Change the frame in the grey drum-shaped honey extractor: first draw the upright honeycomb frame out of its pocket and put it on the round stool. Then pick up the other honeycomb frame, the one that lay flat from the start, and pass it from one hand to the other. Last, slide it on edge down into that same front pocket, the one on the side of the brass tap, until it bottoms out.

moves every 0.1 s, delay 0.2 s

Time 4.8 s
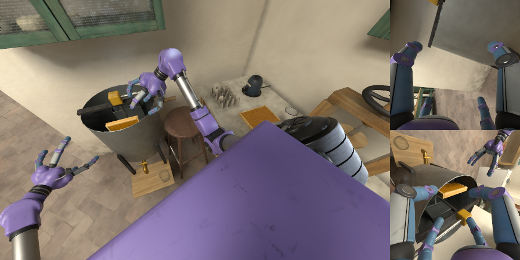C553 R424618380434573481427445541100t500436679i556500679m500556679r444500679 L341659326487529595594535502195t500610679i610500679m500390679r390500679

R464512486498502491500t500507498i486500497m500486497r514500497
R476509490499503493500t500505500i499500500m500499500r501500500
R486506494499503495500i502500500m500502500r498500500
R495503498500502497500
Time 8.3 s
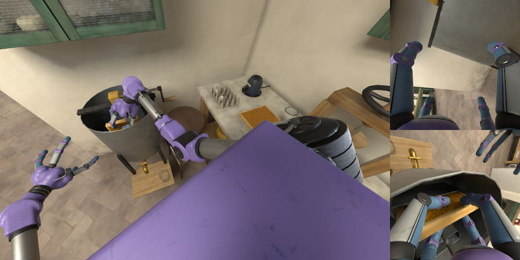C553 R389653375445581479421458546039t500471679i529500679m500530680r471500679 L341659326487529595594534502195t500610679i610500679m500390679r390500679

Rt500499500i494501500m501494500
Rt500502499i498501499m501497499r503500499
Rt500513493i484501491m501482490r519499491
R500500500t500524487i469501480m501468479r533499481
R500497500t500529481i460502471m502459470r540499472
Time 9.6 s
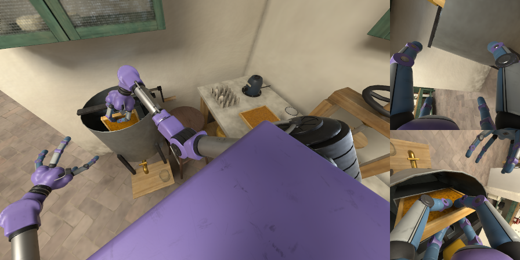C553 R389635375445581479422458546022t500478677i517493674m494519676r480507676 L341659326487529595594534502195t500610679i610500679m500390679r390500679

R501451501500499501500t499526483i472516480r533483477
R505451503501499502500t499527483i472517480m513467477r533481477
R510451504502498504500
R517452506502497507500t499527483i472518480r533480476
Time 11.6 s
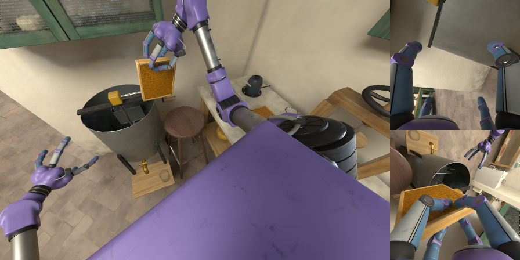C553 R455577399433572486427438530022t500478677i517494675m494520676r480506676 L341659326488529595594534502195t500610679i610500679m500390679r390500679

R534537521497500494500t497527482m521467475
R530542520496500494500t497527481
R526544518496500495500t497528481r532475475
R521547517496499495500t497528481m522467475
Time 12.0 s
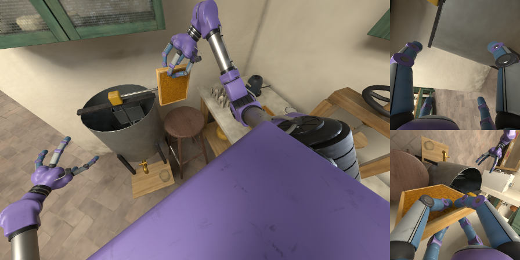C553 R471592408439577481422446532022t500478677i517494675m495520676r480506676 L341659326487529595594534502195t500610679i610500679m500390679r390500679

R517549516497499495500t497527482
R513551515497500496500t497527481
R510549513498500496500t497528481m522466474
R507544511498500496500t497528481m523467474
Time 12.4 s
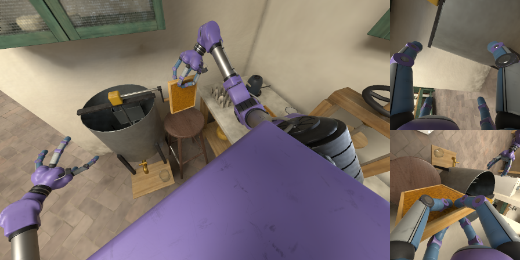C553 R480613415444579475419453534022t500478677i517494675m495520676r480506676 L341659326487529595594534502195t500610679i610500679m500390679r390500679

R503537509499500497500t497528481
R501526506500500498500t497528481
R501516503t497528481i470525477m523466474
R500506501t497528481m524467474
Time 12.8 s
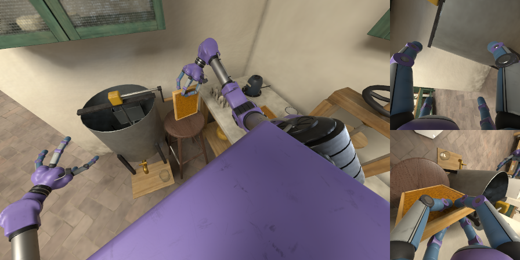C553 R482632419447580472417458535022t500478677i518494675m495520676r480506676 L341659326487529595594534502195t500610679i610500679m500390679r390500679

Rt496528481
Rt496528481r532475476
Rt496528481
R501499500500500499500t496528481
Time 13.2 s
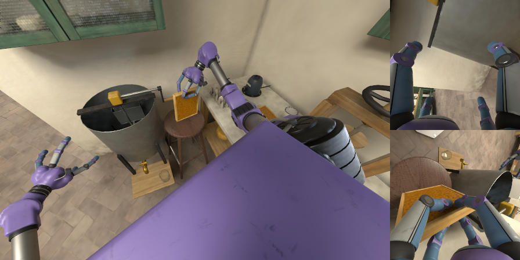C553 R482635420448581472416458535022t500478677i518494675m496520676r480506676 L341659326487529595594534502195t500610679i610500679m500390679r390500679

R500502501500501499500t496528481
R499505501500502499500t496528480
R499510500500503498500t496528480
R500513499500503497500t496528480
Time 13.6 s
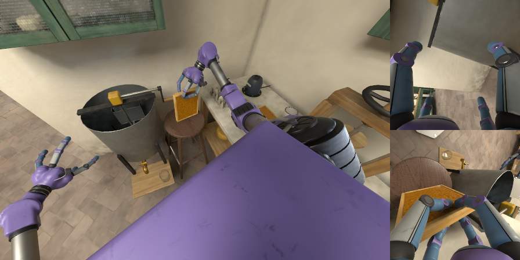C553 R482636420448581473417459537022t500478677i518494675m496520676r480506676 L341659326487529595594534502195t500610679i610500679m500390679r390500679

R500514499500503498500t496528481
R500513500500502499500t496528481i471526478
R500511500500501499500t496528480
R500508500t496528480
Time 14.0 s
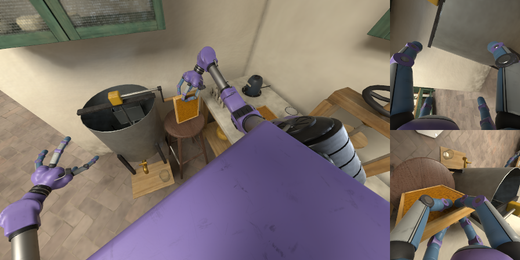C553 R482642420449582474417461540022t500478677i518494675m496520676r480506676 L341659326487529595594534502195t500610679i610500679m500390679r390500679

R500505500t496528480
R500503500t496528480
Rt496528480
Rt496528480
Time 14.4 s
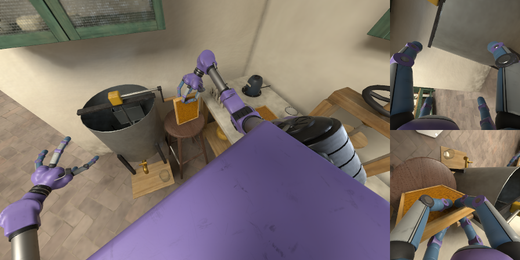C553 R482645420449582474417461540022t500478677i518494675m496520676r481507676 L341659326487529595594534502195t500610679i610500679m500390679r390500679

Rt496528480
Rt496528480m523466474r532474475
R500503500t497522486i476519484m517472481r527481482
R500502500t499508496i492504496m504490495r509496495
R500500499t500499500i501500500m500501500r499500500
Rt500497500i503500500m501503500r497499500
R500501500500500500500t500495500i505501500m501505500r496499500
Rt500481500i523504502m504520501r480495501
R500500500t500471500i540505502m505537501r463495501
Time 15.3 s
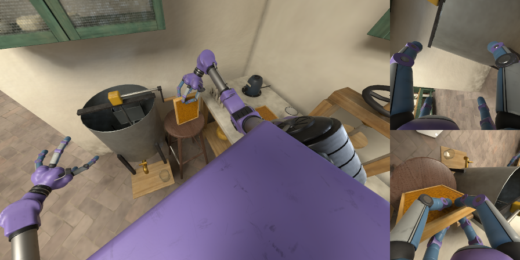C553 R482645420450582474417462540027t500475677i520492675m494522676r478508676 L341659326487529595594534502195t500610679i610500679m500390679r390500679

Rt500475501i532506503m504529502r469494502
Rt500487501i517504501m502516501r483496501
R501497500i503502501m501503501r497498501
R500493500
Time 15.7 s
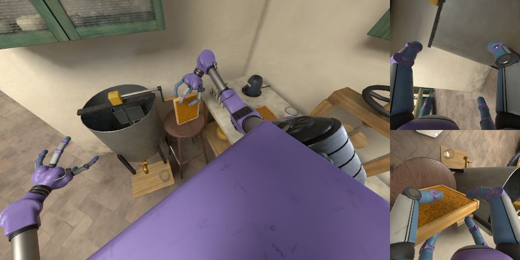C553 R482645420449582474417462540087t500447678i554499678m499554678r446502678 L341659326487529595594534502195t500610679i610500679m500390679r390500679

R500484500r501500501
R500477500
R500469501
R500464500
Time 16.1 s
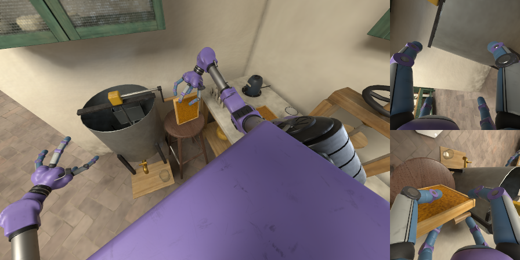C553 R482639420449582475417462540090t500445678i555500679m500555679r445500679 L341659326487529595594534502195t500610679i610500679m500390679r390500679

R500462500
R500465500
R499472500
R499482500
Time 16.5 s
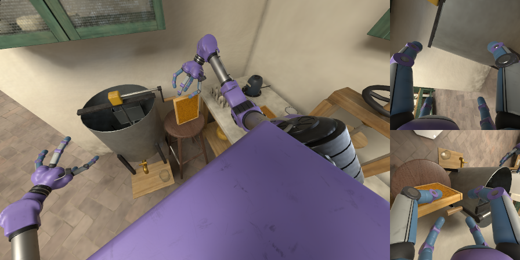C553 R482625420449582475417461541090t500445678i555500679m500555679r445500679 L341659326487529595594534502195t500610679i610500679m500390679r390500679

R500492500
hold
hold
R500500500t500485500i510500500m500513500r509500500
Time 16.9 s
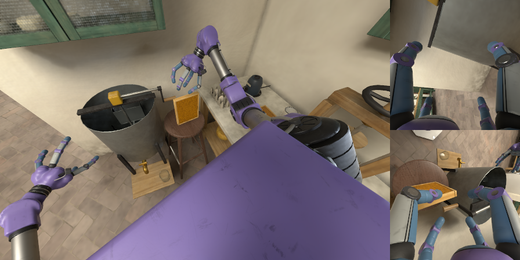C553 R482619420449582474417462540090t500445678i555500679m500555679r445500679 L341659326487529595594534502195t500610679i610500679m500390679r390500679

Rt500473501m500517502r507500502
Rt500480501m500517501r510500500
Rt500488501m500517500r516500495
Rt500493502m500518499r516500495
Rt500493501m500518498r516500494
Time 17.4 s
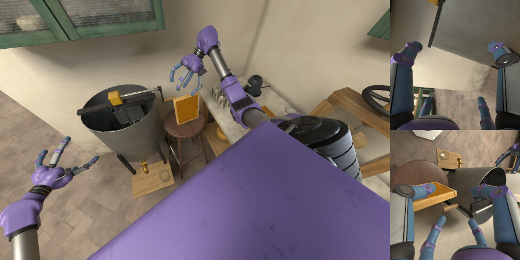C553 R482619420449582474417462540127t500423680i563500679m500570680r453500680 L341659326487529595594534502195t500610679i610500679m500390679r390500679

Rt500493501m500515498r515500493
Rt500492500m500511499r515500492
Rt500492501m500508500r514500492
Rt500493500m500506500r514500491
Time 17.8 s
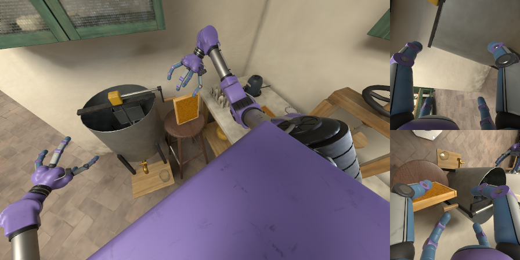C553 R482619420449582474417462540156t500414681i564500679m500590679r472500673 L341659326487529595594534502195t500610679i610500679m500390679r390500679

Rt500493500m500506500r513500491
Rt500492499m500506499r513500490
R501500500t500493499m500506499r511500490
R506502499501498500500t500493499m500505499r510500490
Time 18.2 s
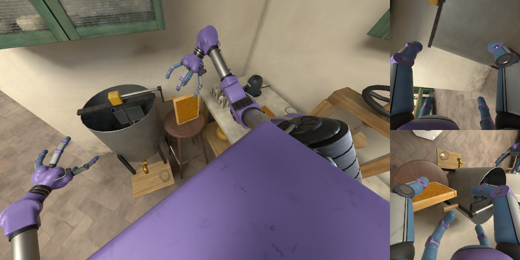C553 R482619420449582474417462540175t500404681i564500679m500599679r490500662 L341659326487529595594534502195t500610679i610500679m500390679r390500679

R513504499502496500500t500494499m500504500r510500490
R523507498504493500500t500494499m500504500r509500490
R532511496505489500500t500494499m500504500r509500490
R539515493506485500500t500494498m500505499r508500489
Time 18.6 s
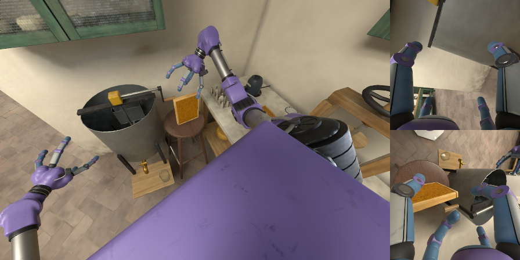C553 R484619420450583474416461537191t500395680i564500679m500606678r503500650 L341659326487529595594534502195t500610679i610500679m500390679r390500679

R543519492507483499500t500493498m500505499r507500489
R543522492507482498500m500505498r507500488
R541525492506482497500m500504499r506500488
R539528492506482496500r506500488
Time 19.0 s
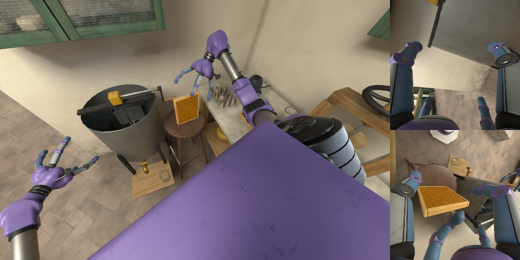C553 R502627417457586473410459513195t500386678i564500679m500613677r514500635 L341659326488529595594534502195t500610679i610500679m500390679r390500679

R537530493506482494500r505500489
R536531493506482493500r505500491
R535532494505482492500r505500492
R536530495505482492500r504500494
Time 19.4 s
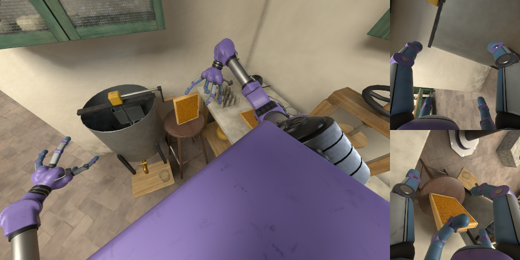C553 R519639414470591471408465484195t500384678i564500679m500616676r521500621 L341659326487529595594534502195t500610679i610500679m500390679r390500679

R535528496505483491500
R535524496505483490500r501500498
R535521496504483490500
R536517497503483489500
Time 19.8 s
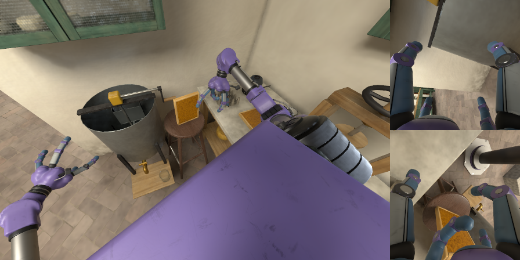C553 R533650412486595472411476461195t500384678i564500679m500616676r525500614 L341659326487529595594534502195t500610679i610500679m500390679r390500679

R537514498503483489500
R536510498503484489500
R536507498502484489500
R535503499501483488500
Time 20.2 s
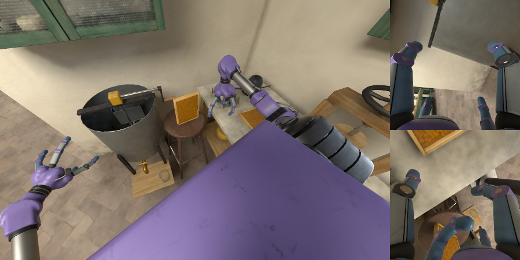C553 R549658411507597476421491439195t500384678i564500679m500616676r525500614 L341659326487529595594534502195t500610679i610500679m500390679r390500679

R535501499500483488500
R535498499500484489500
R535496498499484489500
R533495498498484488500
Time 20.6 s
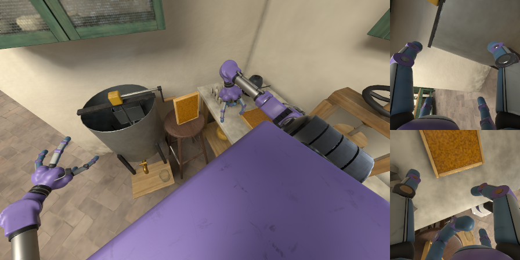C553 R564660410528594482438504421195t500384678i564500679m500616676r525500614 L341659326487529595594534502195t500610679i610500679m500390679r390500679

R532494499498484488500
R531493499497484488500
R531493498496484488500
R530495498495484489500
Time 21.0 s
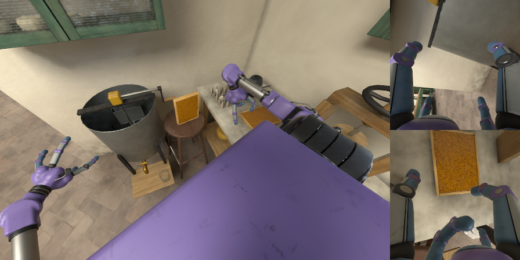C553 R579657410546588490460510409195t500384678i564500679m500616676r525500614 L341659326487529595594534502195t500610679i610500679m500390679r390500679

R530497498494485489500
R531501498494485489500
R532506498494486489500
R531513499495487490500
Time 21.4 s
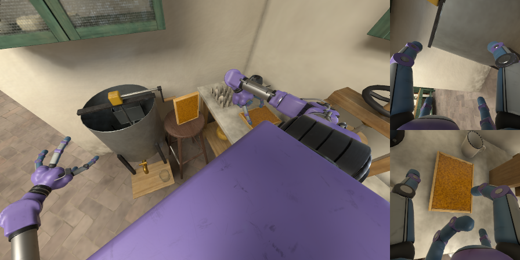C553 R593655410562578497484508402195t500384678i564500679m500616676r525500614 L341659326487529595594534502195t500610679i610500679m500390679r390500679

R528517500496489492500
R522515501497492495500
R514511501499495498500
R506506501
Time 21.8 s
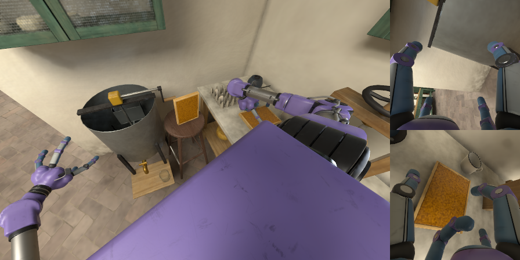C553 R606659409573568504504501400195t500384678i564500679m500616676r525500614 L341659326487529595594534502195t500610679i610500679m500390679r390500679

hold
R500500500500500500500
hold
hold
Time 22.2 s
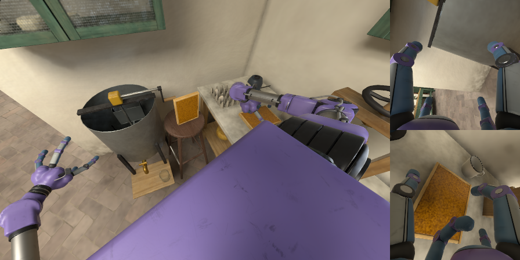C553 R610662410574567506508500400195t500384678i564500679m500616676r525500614 L341659326487529595594534502195t500610679i610500679m500390679r390500679

R502504501500497500500
R505510501500494500500
R509517502500490500500
R511522503500488502500
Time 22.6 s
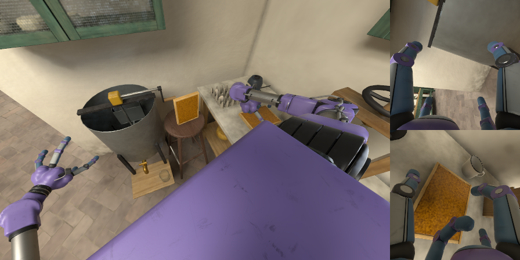C553 R610663410574567507510500401195t500384678i564500679m500616676r525500614 L341659326487529595594534502195t500610679i610500679m500390679r390500679

R509524503499490505500
R505523502498494508500
R502519502498498509500
R500516501498499508500
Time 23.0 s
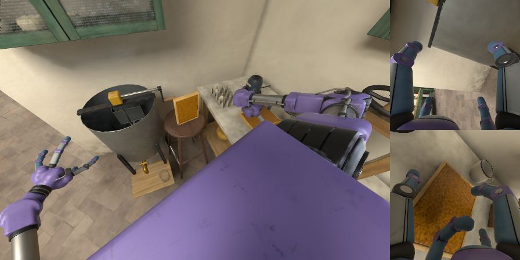C553 R614672411570570518525500403195t500384678i564500679m500616676r525500614 L341659326487529595594534502195t500610679i610500679m500390679r390500679

R499512501499500506500
R500508500500500504500
hold
R500501500500500501500
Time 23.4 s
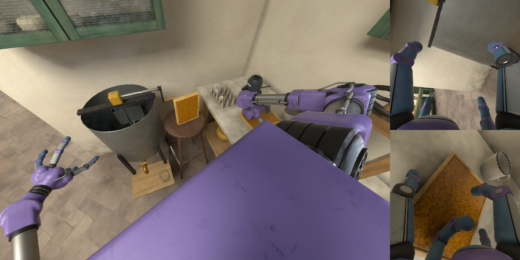C553 R615679412562576517526500403195t500384678i564500679m500616676r525500614 L341659326487529595594534502195t500610679i610500679m500390679r390500679

R500501500
hold
hold
Rt500504500m500492503r500499500
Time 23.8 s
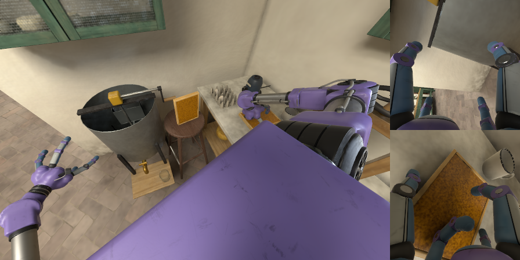C553 R615679412561577517526500404195t500384678i564500679m500616676r526500613 L341659326487529595594534502195t500610679i610500679m500390679r390500679

Rt500510503m500485506
Rt500511503m500484505
Rt500514503m500484505
Rt500511502m500485504
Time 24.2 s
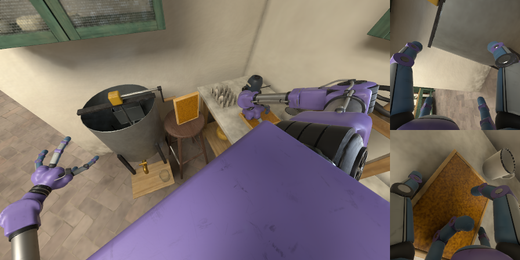C553 R615679412561577517526500404191t500393680i564500679m500603681r526500613 L341659326487529595594534502195t500610679i610500679m500390679r390500679

Rt500511501m500485503
Rt500513501m500484503r500501500
Rt500515501
Rt500520502r500502501
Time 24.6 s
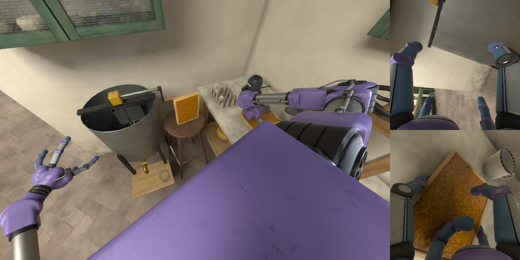C553 R615679412561577517526500403178t500401680i564500679m500599682r526499613 L341659326487529595594534502195t500610679i610500679m500390679r390500679

Rt500526502
Rt500529502r499501502
hold
R500499500
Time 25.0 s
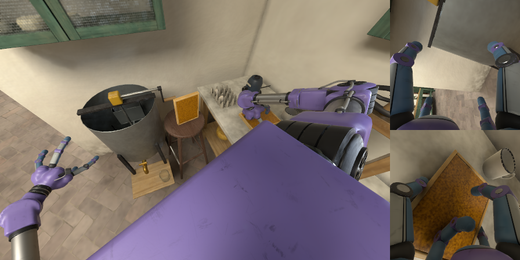C553 R615679412561577517526500404176t500408680i564500679m499604680r526502613 L341659326487529595594534502195t500610679i610500679m500390679r390500679

R500498500
R500496500500500499500
R499491500501500497500
R499485500502500494500
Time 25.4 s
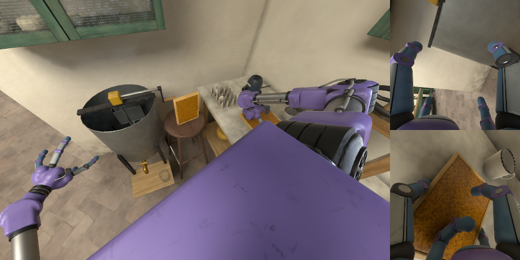C553 R615679412561577517526500404176t500411681i564500679m498607679r526502614 L341659326487529595594534502195t500610679i610500679m500390679r390500679

R499482500502500492500
R498481499502500491500
R498485499502500492500
R499489500501500494500
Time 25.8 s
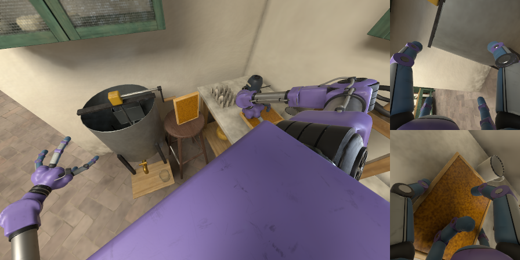C553 R614674412567572519526500404176t500411681i564500679m497607679r526502614 L341659326487529595594534502195t500610679i610500679m500390679r390500679

R500494500501500496500
hold
hold
hold
